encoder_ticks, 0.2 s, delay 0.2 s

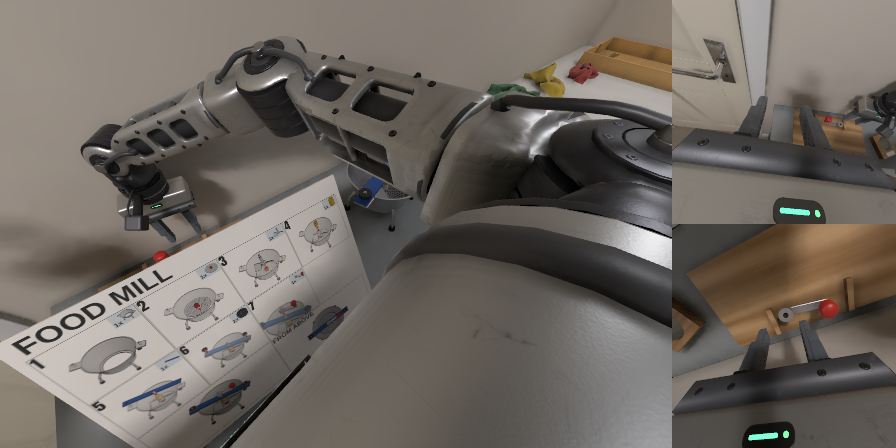R joints 88 5 -114 52 -76 70 -117, 553 -48 93, 0 0 -100, 29 96 0, 43. L joints 96 81 -88 128 -121 52 47, 493 280 328, 80 -17 -58, -21 -98 1, 46. Torso joints 479. Base. Head -46 52. Camera 92 -54 525, 43 -44 -79, -72 -70 0
3051,2101,753,2643,1178,2845,714,43,3136,2966,1045,3500,671,2641,2579,46,479,0,0,2048,1526,2640

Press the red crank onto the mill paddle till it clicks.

3015,2080,749,2599,1170,2828,692,43,3127,2963,1075,3496,690,2656,2567,46,471,0,0,2048,1527,2640
